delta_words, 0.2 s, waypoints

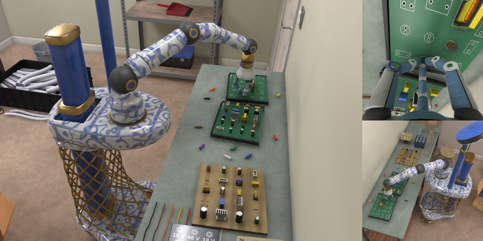R 323 891 1405, 1 100 -1, 90 -1 -43, 10, tips 0 -13 146, 12 7 146, -10 6 147. Base. Camera 940, 0 61 79, 100 0 0

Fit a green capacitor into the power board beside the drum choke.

R down 4 close 10t500507496i491495495m510494494 B500500500
